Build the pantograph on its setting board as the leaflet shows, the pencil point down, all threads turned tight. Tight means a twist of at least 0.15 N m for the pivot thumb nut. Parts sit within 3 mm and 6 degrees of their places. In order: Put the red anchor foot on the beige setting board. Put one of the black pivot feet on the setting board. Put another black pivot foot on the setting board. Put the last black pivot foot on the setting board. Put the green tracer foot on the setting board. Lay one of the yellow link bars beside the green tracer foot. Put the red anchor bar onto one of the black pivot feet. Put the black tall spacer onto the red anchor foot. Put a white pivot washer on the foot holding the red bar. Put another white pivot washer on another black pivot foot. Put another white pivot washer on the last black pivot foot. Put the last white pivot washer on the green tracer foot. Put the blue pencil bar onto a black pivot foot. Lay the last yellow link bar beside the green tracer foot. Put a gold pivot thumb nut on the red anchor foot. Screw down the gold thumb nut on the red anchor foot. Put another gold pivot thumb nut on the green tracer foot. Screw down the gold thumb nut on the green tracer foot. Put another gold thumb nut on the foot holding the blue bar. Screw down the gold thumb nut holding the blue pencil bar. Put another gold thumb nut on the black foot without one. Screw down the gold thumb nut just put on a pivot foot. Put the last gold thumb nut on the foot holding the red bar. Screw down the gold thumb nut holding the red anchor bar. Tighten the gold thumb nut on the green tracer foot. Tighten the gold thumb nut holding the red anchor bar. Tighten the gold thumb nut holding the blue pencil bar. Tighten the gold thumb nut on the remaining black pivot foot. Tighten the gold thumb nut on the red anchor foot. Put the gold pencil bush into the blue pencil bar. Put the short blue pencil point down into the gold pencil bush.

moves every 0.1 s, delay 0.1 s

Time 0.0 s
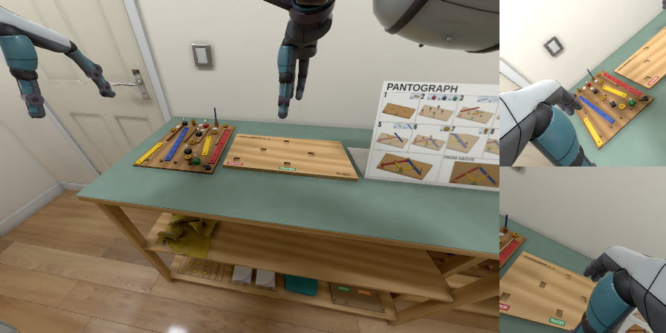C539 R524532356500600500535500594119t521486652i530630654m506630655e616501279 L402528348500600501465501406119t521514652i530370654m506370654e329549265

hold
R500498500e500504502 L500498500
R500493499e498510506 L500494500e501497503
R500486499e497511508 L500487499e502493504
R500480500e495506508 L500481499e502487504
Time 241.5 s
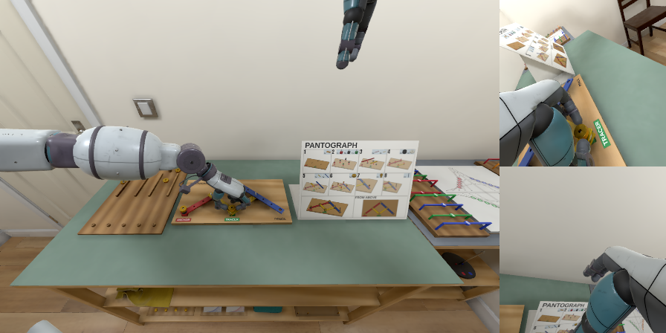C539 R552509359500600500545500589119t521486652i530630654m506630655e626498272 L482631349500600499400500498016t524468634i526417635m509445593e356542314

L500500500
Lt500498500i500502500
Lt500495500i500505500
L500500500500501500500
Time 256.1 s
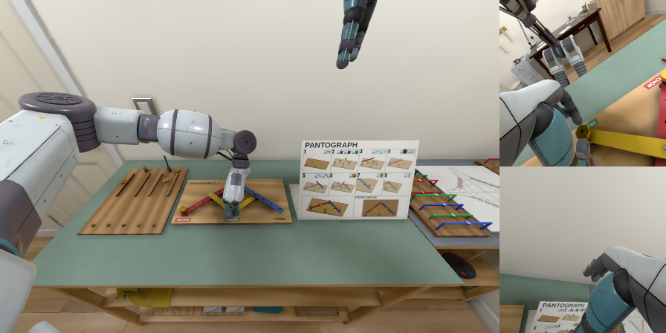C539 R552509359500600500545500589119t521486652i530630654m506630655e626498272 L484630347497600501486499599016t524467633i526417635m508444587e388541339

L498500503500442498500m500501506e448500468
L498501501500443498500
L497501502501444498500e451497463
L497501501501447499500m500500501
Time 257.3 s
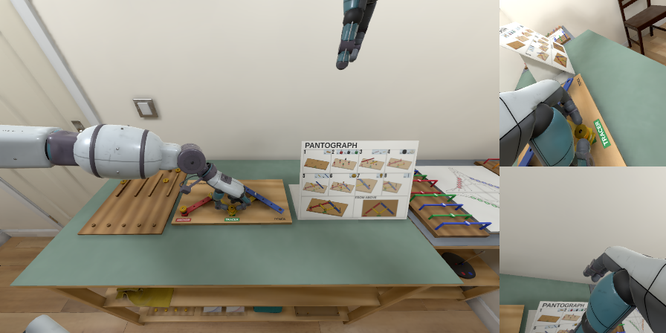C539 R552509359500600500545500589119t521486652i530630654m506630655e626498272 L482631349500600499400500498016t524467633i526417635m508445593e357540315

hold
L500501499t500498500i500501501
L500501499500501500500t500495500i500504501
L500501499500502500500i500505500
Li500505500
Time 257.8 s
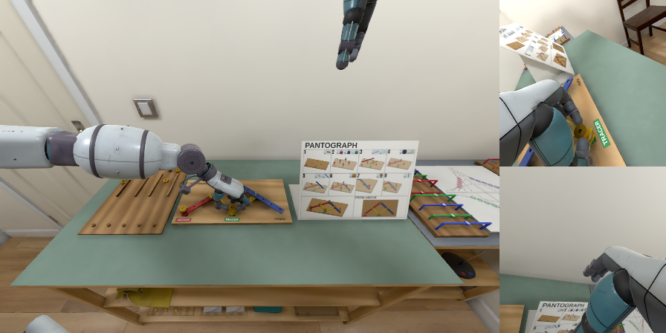C539 R552509359500600500545500589119t521486652i530630654m506630655e626498272 L482631349500600499400500499011t524464634i526420636m508445593e357540315

L500500500500502500500t500501500i501505500
L500500500500504500500t500501499i500501499
L500501500501514501500t500498498i500503498m500500497
L501503500501526501500t500494497i500505497m500501496
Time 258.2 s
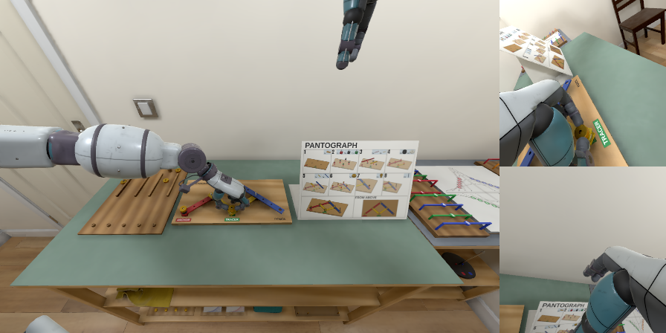C539 R552509359500600500545500589119t521486652i530630654m506630655e626498272 L482631349500600500400500508010t524464633i526422635m508445592e358540316

L502503500500537500500i501505498e522502522
L503504500500544500500t500494498i501507498m500500496
L503503499500550501500m500500496e538501533
L502503498501554501500m500500496
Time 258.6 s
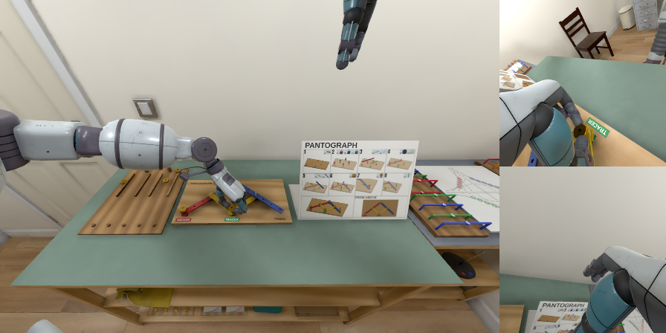C539 R552509359500600500545500589119t521486652i530630654m506630655e626498272 L483632349500600502420499560008t524463632i526424634m509446587e368541326

L502502498500556501500m500500496e548499535
L501503498500556502500m500500496
L501502498501556502500e551497530
L500502498501557502500m500500496
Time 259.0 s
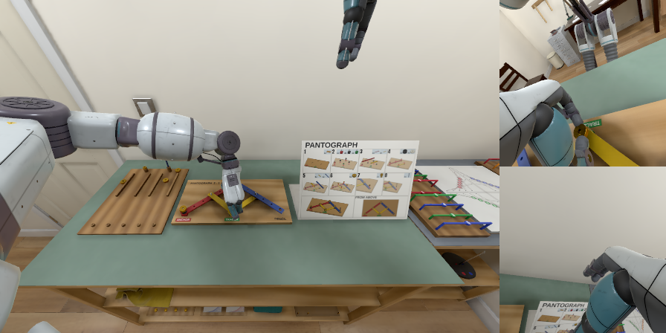C539 R552509359500600500545500589119t521486652i530630654m506630655e626498272 L483632348501600503484498599008t524463632i527424635m509446582e386541338

L500502498501557502500e547494523
L499503497501557503500
L499502498501556503500m500498499e539491516
L499502498501555503500
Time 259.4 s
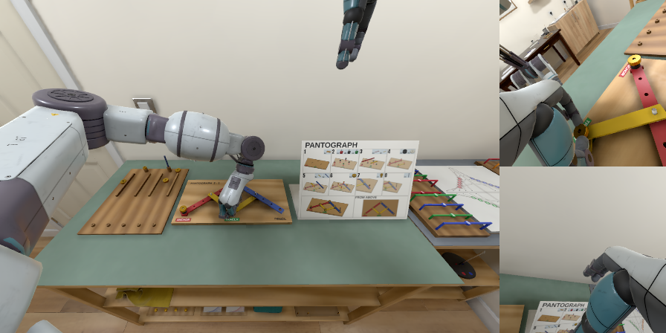C539 R552509359500600500545500589119t521486652i530630654m506630655e626498272 L483632346502600502558497581008t524463632i527424634m509445579e401539345

L499502499501547502500e524491508
L498502499501536502500
L499502500501521502500
hold
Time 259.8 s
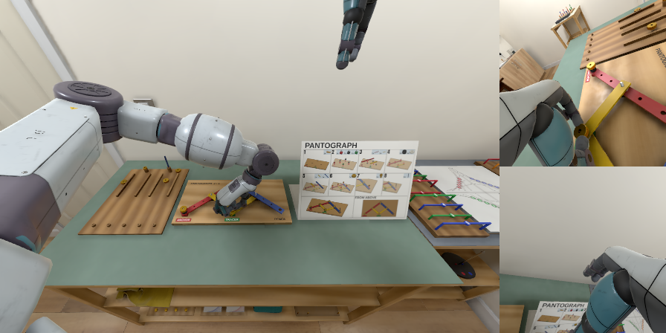C539 R552509359500600500545500589119t521486652i530630654m506630655e626498273 L483632346501600501591498542009t525463632i526424635m509444579e408537348

hold
hold
hold
Lt500497499i500503499
L500502500501499500500t500499500i500501500
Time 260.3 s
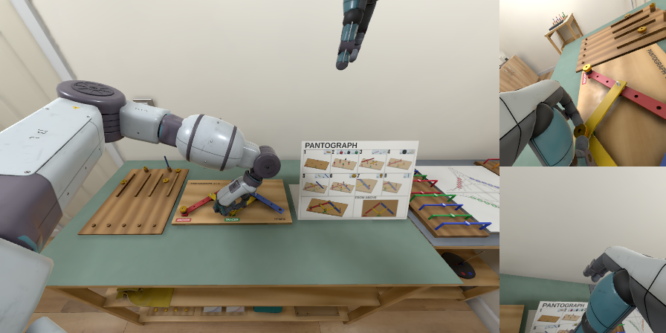C539 R552509359500600500545500589119t521486652i530630654m506630655e626498272 L483632346501600502592499540009t525463632i526424635m509444579e408537348

L500502500501498499500t500501500i500499500
L500502500501495499500
L501500500500485500500t500502500i500499500e496501499
L501499501500473501500t500502500i500499500
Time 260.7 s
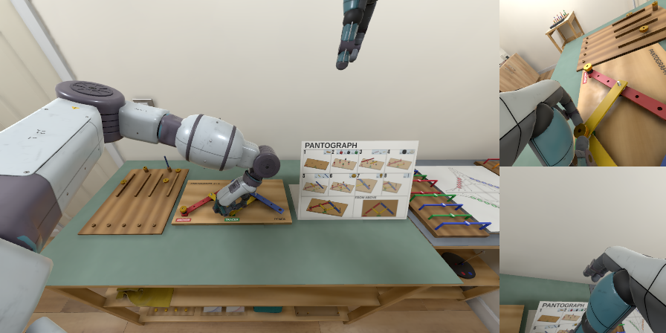C539 R552509359500600500545500589119t521486652i530630654m506630655e626498272 L483632346501600502590498544011t525464632i526422635m509444579e408537347

L502497502500459501500t500504500i499496500e487504496
L501496503500449500500t500504500
L501496503500444500500t500502500e468505488
L500497503500443500500t500499500i500498500m500501506e464505485
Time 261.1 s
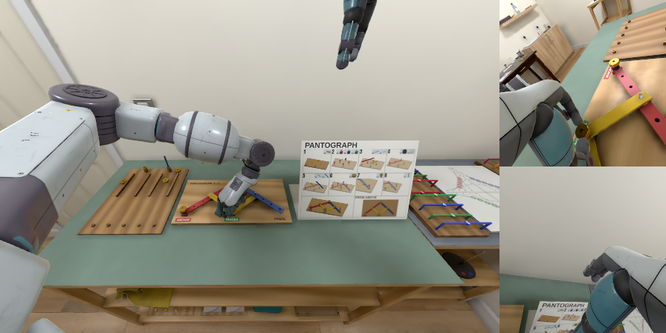C539 R552509359500600500545500589119t521486652i530630654m506630655e626498272 L483631347499600502550499586017t525468632i526419635m509444579e400539344

L500498503500443499500t500498501m500502509
L500499503500443499500m500502509e454505477
L499500503500442499500m500500507
L499499503500443499500m500500505e449499469
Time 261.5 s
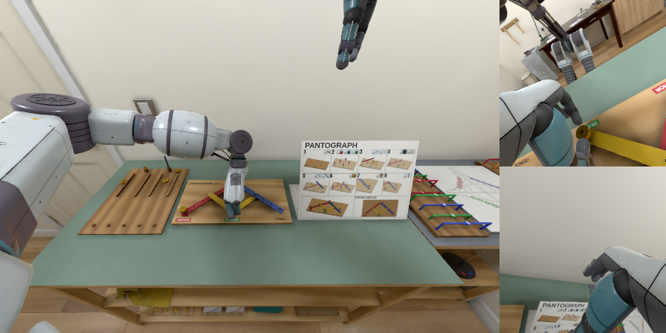C539 R552509359500600500545500589119t521486652i530630654m506630655e626498272 L484630348497600501475499597015t524467633i526417635m509446588e384541336

L497500502500443498500
L497500502501444498500m500500502e451498463
L497501501501447498500
L498501501501452498500
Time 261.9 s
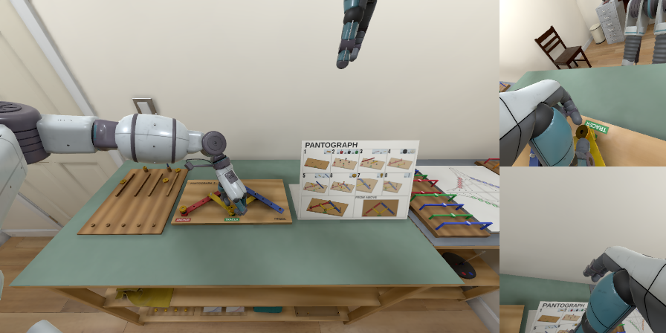C539 R552509359500600500545500589119t521486652i530630654m506630655e626498272 L483630349498600499414498552015t524467633i526417635m509446592e366540323

L498503500501459499500e472495474
L499501500501467499500
L500500500501480499500
hold
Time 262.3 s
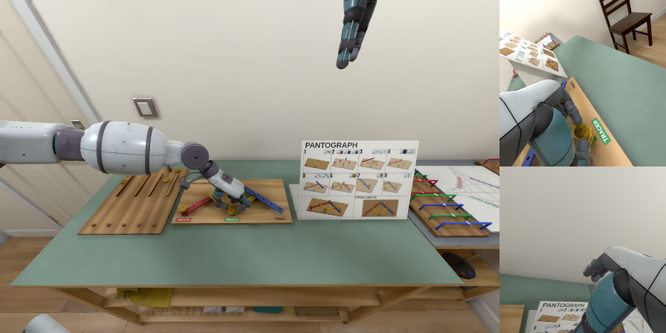C539 R552509359500600500545500589119t521486652i530630654m506630655e626498272 L482631349499600498400499502015t524467633i526417635m509446592e357538316

hold
L500500500501500499500
hold
hold
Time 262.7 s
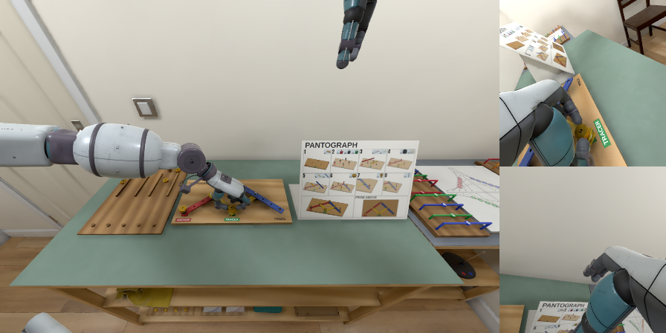C539 R552509359500600500545500589119t521486652i530630654m506630655e626498272 L482631349500600499400500498015t524467633i526417635m509446592e357539315

L500501499t500497500i500503500
L500501499500501501500t499495500i500504500
Li500504501
L500500500500502500500t500499500i501504500
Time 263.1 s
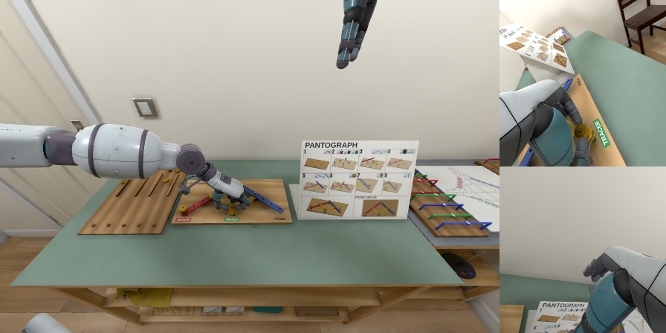C539 R552509359500600500545500589119t521486652i530630654m506630655e626498272 L482631349500600499400500499011t524464633i526420635m509446592e357539315

L500500500500502500500t500501499i500501499
L500501500500505500500t501498498i501503498m500500497
L501502500500514500500t501495497i501505497m500501496
L501502500500525500500i501505498
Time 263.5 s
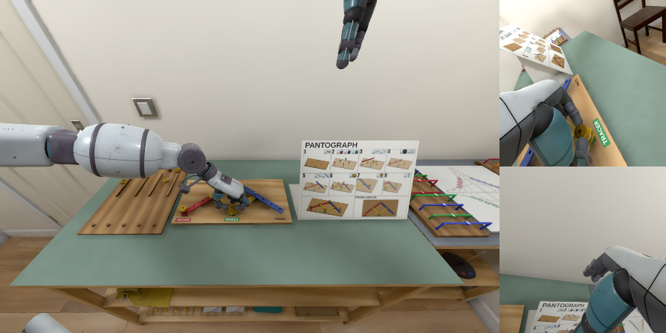C539 R552509359500600500545500589119t521486652i530630654m506630655e626498272 L482631349500600500400500504010t524464633i526421634m509446591e358539316

L502503500501535500500t500494499i500506499m500500496e522502521
L502504499501542500500m500500496
L503503499501549501500i501505499m500500496
L502504499500553501500i501505498m500500496e542502534
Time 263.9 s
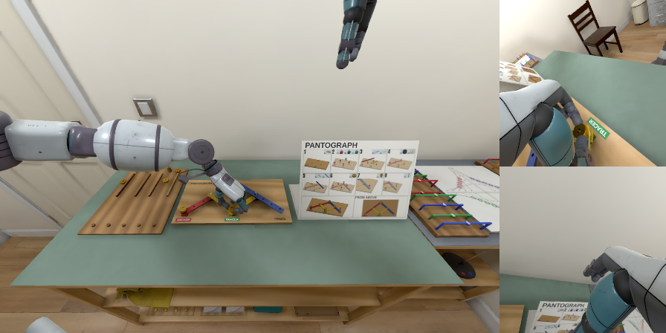C539 R552509359500600500545500589119t521486652i530630654m506630655e626498272 L483632349500600502414499551008t525462632i526423634m509446586e368541325

L502503498500555501500m500500496e548500535
L502503498500555502500m500500496
L502503498500555502500e549499530
L501502497501555502500m500499498
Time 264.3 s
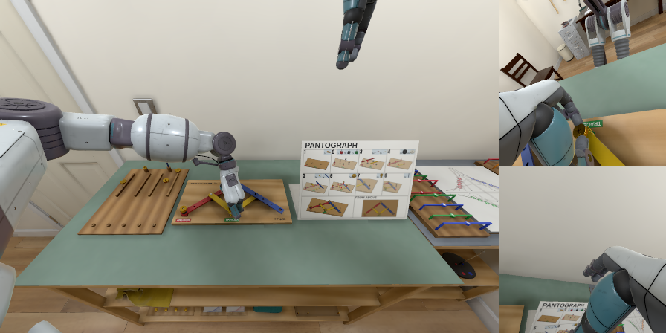C539 R552509359500600500545500589119t521486652i530630654m506630655e626498272 L483632348502600503472498596008t525463632i527423634m509446581e385541337

L500502497501555502500e546493523
L499502497501556502500
L499502498501556503500t500494498m500499499e538491516
L498502498501554503500
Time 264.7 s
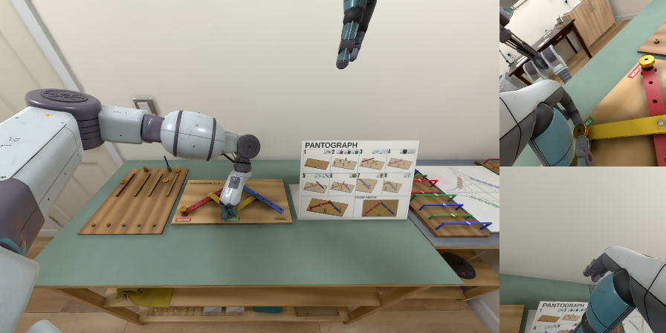C539 R552509359500600500545500589119t521486652i530630654m506630655e626498272 L483632347503600502546497589008t525463633i527423634m509445580e400539345

L499502498501546502500e526490509
L499502498501535502500
L499502499501520501500
L499502500501508501500
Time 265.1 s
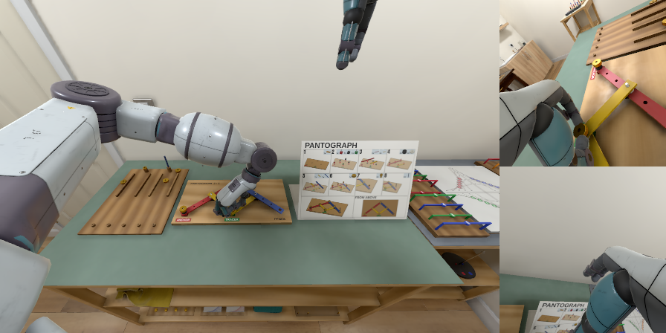C539 R552509359500600500545500589119t521486652i530630654m506630655e626498272 L483632346502600501587498549008t525462632i527423634m509445579e407536347

hold
hold
hold
hold
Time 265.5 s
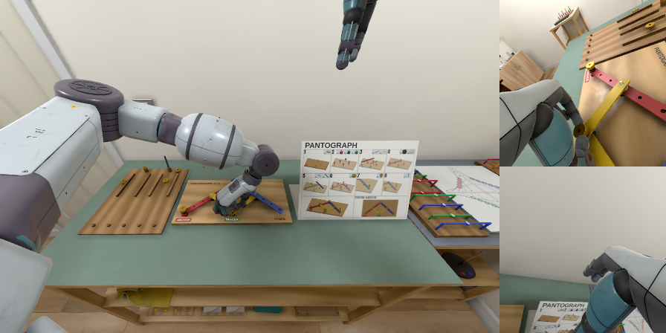C539 R552509359500600500545500589119t521486652i530630654m506630655e626498272 L483632346502600501589498546008t525462632i527423634m509445579e408536347

Lt500496499i500504499
L500502500501499500500t500499500i500501500
L500502500501498500500t500501500i500499500
L500502500501495500500
L500500501501486500500t500501500i500499500
L501498502500474501500t500501500i500499500e493503498
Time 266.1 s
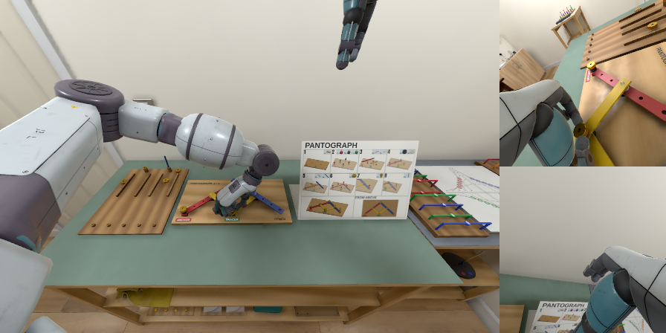C539 R552509359500600500545500589119t521486652i530630654m506630655e626498272 L483633346501600501587498550010t525463632i526421634m509445579e407537347

L501496502500460501500t500503500i500497500
L502495503500450501500t500503500e478504492
L501496503500445500500e469505488
L501497503499445500500m500500501e464505485
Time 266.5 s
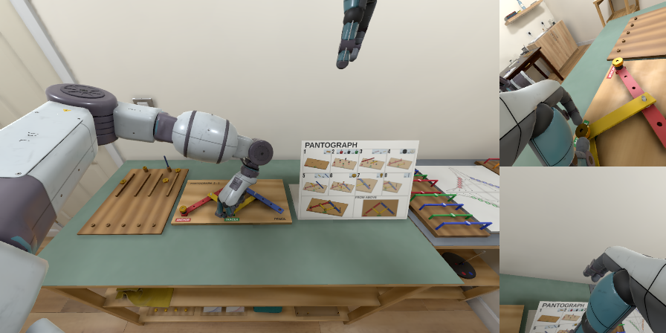C539 R552509359500600500545500589119t521486652i530630654m506630655e626498272 L483631347499600502546499589015t525467632i526419634m509445579e400538344

L499499502499444500500t500499500m500501506
L499498504499444499500i499499501m500500507e455504477
L498500503499444499500t499500501m500500507e452502473
L498500503500444499500m500500507
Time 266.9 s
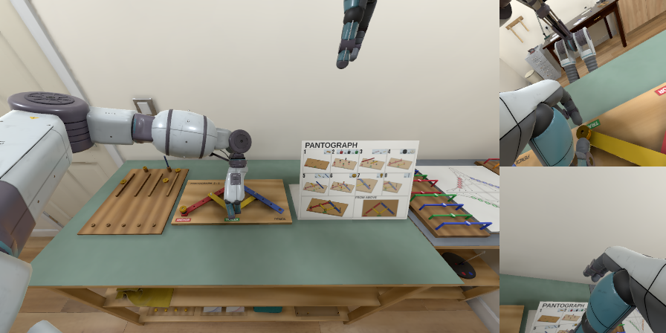C539 R552509359500600500545500589119t521486652i530630654m506630655e626498272 L484630348498600500472500596014t525466633i526418635m509445585e383540336

L498500502500444499500i500499500m500500506e449501465
L498500502501445499500m500501505
L498501501501449499500e457496465
L497503500501453499500
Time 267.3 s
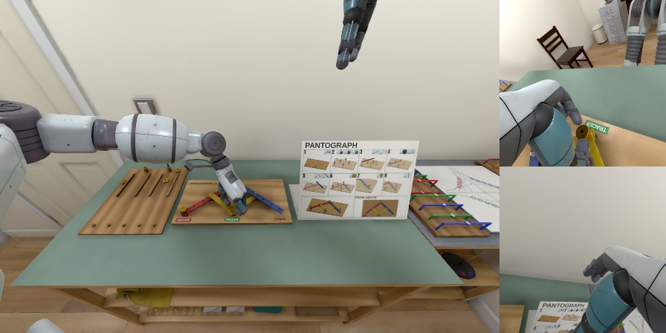C539 R552509359500600500545500589119t521486652i530630654m506630655e626498272 L483631349498600498414499551015t524467633i526417635m509446592e366540324

L498501500501460499500m500500501
L499501500501467499500e479495480
L500501499501480499500
L500500500
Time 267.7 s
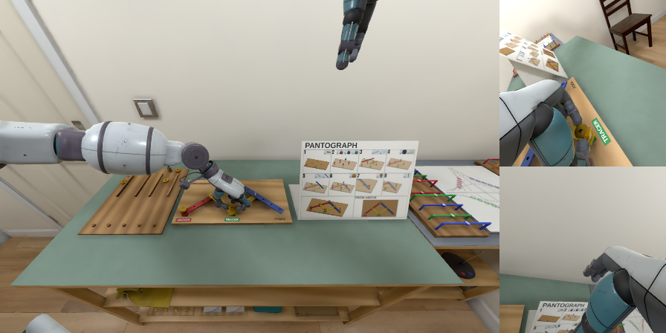C539 R552509359500600500545500589119t521486652i530630654m506630655e626498272 L482631349499600498400499501016t524467634i526417635m509446593e358538316

L500500500501499499500
hold
hold
Lt500496499i500503500
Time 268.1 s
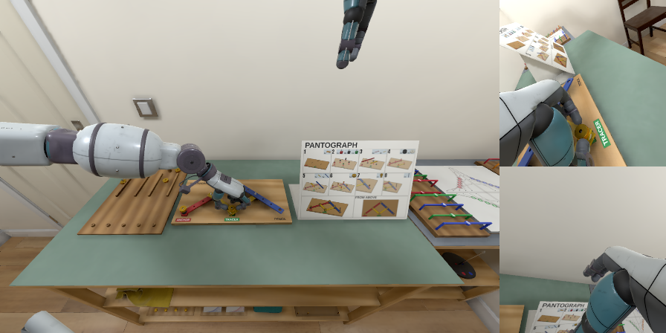C539 R552509359500600500545500589119t521486652i530630654m506630655e626498272 L482631349500600498400500498016t524467634i526417635m509446593e357538315

L500500499500501500500t500495500i500505501
L500500499500502500500
Li500505500
L500501500500502500500t500501499i500502498m500500499
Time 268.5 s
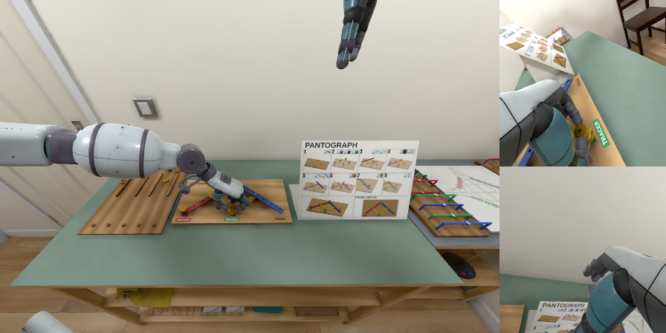C539 R552509359500600500545500589119t521486652i530630654m506630655e626498272 L482631349500600499400500500010t524464634i526420636m509446593e357538315

L500501500500504500500t501498498i501504497m500500497
L500502500500514500500t501495497i501505497m500501496
L501502500500525500500m500500496
L502503500501536500500t501494498i501506498m500500496e523503522
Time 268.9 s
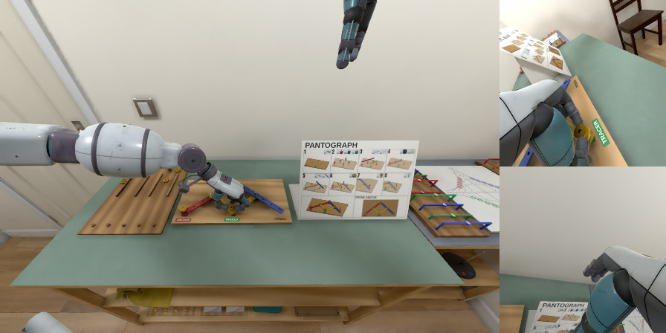C539 R552509359500600500545500589119t521486652i530630654m506630655e626498272 L482631349500600499401500512009t524463632i526422634m509446590e360539318

L503503500501542501500m500500496
L503503499501548501500t500495499m500500496e538504532
L503503498500553501500m500500496e543504534
L502503498500555501500m500500496e549502535
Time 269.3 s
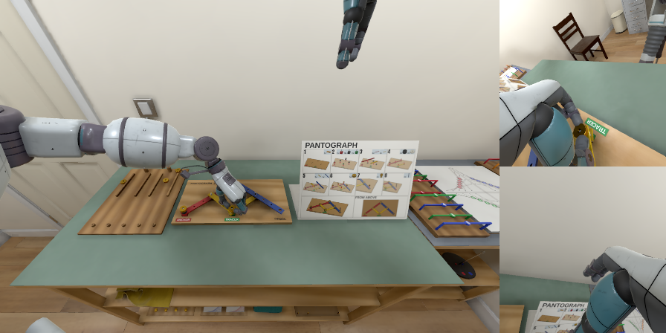C539 R552509359500600500545500589119t521486652i530630654m506630655e626498272 L483632349500600501425499566008t525462632i526423634m509446585e372541329

L502503498500555501500e550499533
L501503498501555501500m500499497
L501502498501555502500e548496526
L500502498501556502500e547494523
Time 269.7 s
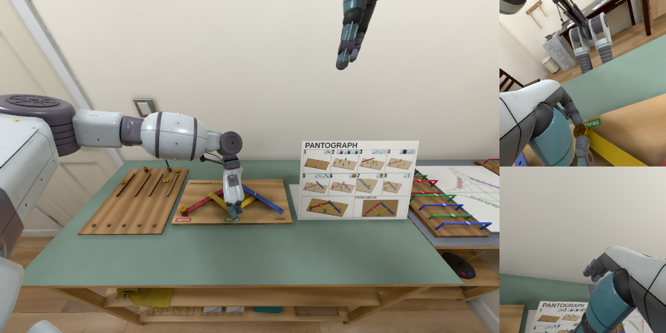C539 R552509359500600500545500589119t521486652i530630654m506630655e626498272 L483632348502600502490498600008t525463632i527423634m509446581e390540340

L500502498501556502500m500499498
L499502498501555502500e539492516
L499502498501554502500
L498502498501549502500e526490509
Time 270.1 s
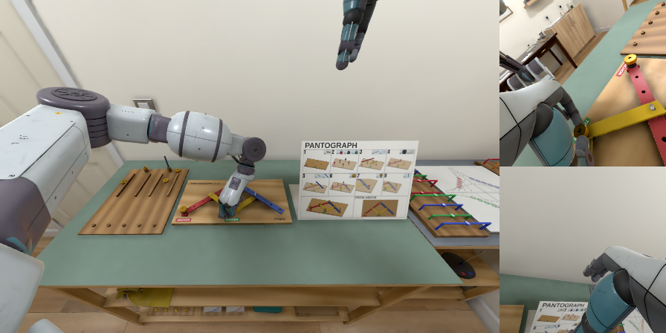C539 R552509359500600500545500589119t521486652i530630654m506630655e626498272 L483632347502600501562497579009t525463632i527423634m509444579e404537346

L498502499501541502500
L499502499501526501500
L499502499501513501500
hold
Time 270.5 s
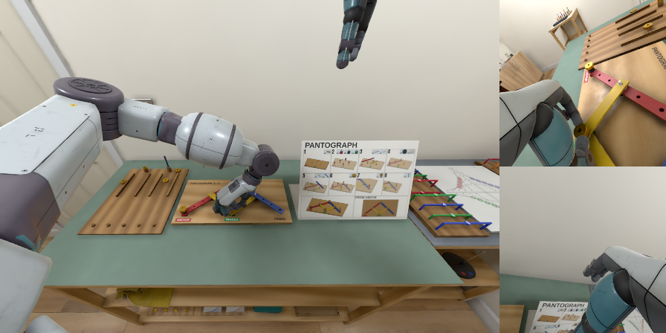C539 R552509359500600500545500589119t521486652i530630654m506630655e626498272 L483632346502600500591498541009t525463632i527423634m509444578e408535348

hold
hold
hold
L500502500501499500500t500497499i501502500
